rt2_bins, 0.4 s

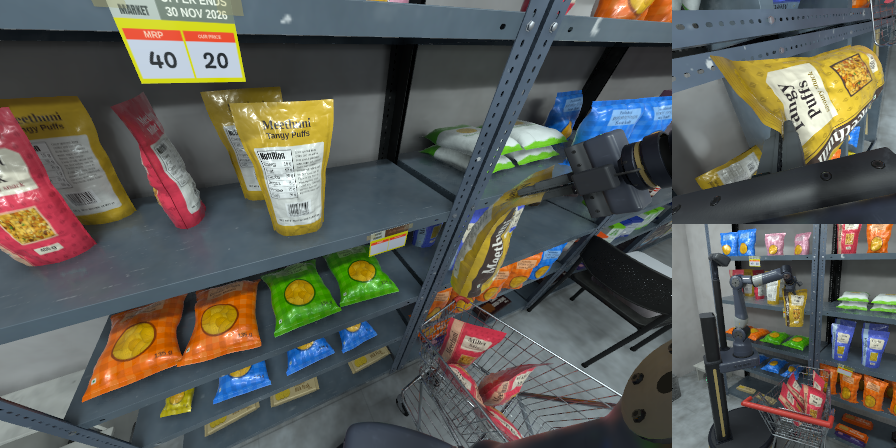R 455 -87 1409, 53 49 -69, -50 -47 -72, 2. Base. Head 13 38. Camera 25 173 1616, 77 18 -61, 23 -97 0

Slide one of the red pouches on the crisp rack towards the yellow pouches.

0 118 58 67 103 155 134 255 128 128 128 128 128
